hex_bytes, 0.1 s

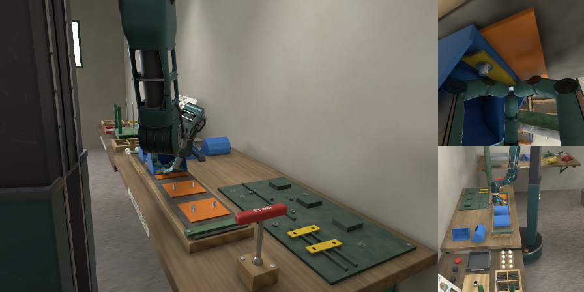R -190 341 929, -60 80 -3, -36 -30 -89, 10, tips 0 -12 136, 11 7 136, -12 7 136. Base. Camera 1242, 1 26 97, 100 -4 0

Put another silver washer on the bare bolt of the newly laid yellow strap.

800800800800800800EA08007F380180080D8017F480C803800800800
